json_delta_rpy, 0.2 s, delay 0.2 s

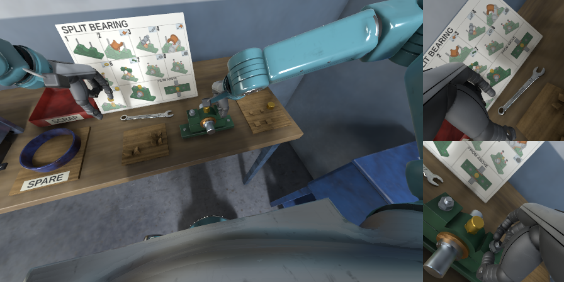R 493 -111 95, 0 0 -100, 100 7 0, 14, tips 18 27 107, 18 69 108, 6 43 74. L 497 217 180, 0 0 -100, -98 21 0, 40, tips 16 -9 124, 15 -84 126, 6 -43 74. Base. Camera 154 -13 453, 52 -11 -85, -20 -98 0

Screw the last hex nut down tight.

{"right": {"position": {"x": -4.5, "y": -8.8, "z": 0.8}, "grip": 0.12, "index": {"index_x": -0.3, "index_y": -2.1, "index_z": 0.0}}}
